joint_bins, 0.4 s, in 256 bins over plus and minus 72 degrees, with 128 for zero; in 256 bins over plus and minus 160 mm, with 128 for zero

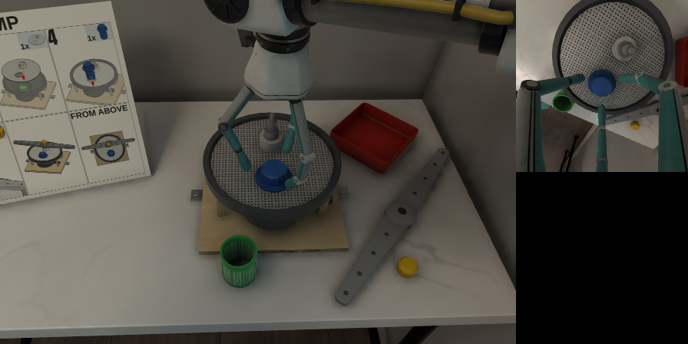R joints 47 61 -73 117 62 -81 145, 461 -298 127, 0 0 -100, 0 -100 0, 68, tips 0 -41 199, 34 20 200, -35 20 200. Torso joints 522. Base. Camera 65 -258 560, 66 -3 -75, -2 -100 1

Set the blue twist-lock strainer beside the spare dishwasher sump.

127 127 128 126 127 129 128 99 128 128 128 128 128 128 128 128 128 128 128 128 128
